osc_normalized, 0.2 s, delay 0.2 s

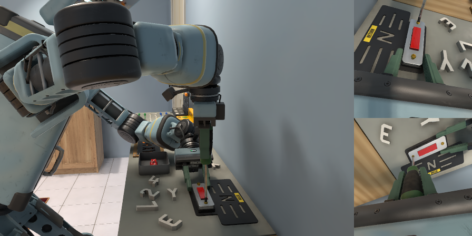R 441 -315 157, 1 1 -100, 31 95 1, 29. L 458 -214 20, -10 -86 -50, -99 11 -1, 42. Base. Camera 235 -927 381, 22 95 -22, 97 -23 -1

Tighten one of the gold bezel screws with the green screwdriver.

[0.009, 0.005, 0.000, 0.003, -0.002, -0.635, 1.00, 0.000, 0.000, 0.000, 0.000, 0.000, 0.000, 0.45, 0.000, 0.000, 0.000]
